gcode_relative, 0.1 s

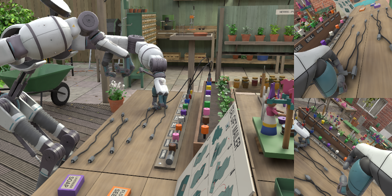R 653 -369 237, 0 -1 -100, 99 16 0, 9, tips 24 37 133, 26 80 135, 8 54 93. L 757 -64 2, -17 -12 -98, -60 80 1, 0, tips 22 -44 130, 27 -72 134, 9 -54 88. Base. Camera 1034 -1515 499, -21 94 -28, 98 22 -1

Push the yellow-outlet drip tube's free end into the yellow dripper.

T1 G91 G1 X0.0 Y0.0 Z0.0 A0.0 B0.0 C0.0 S9.0
T2 G91 G1 X0.0 Y0.0 Z5.8
T2 M100 (middle) 0.0 -0.1 -1.2
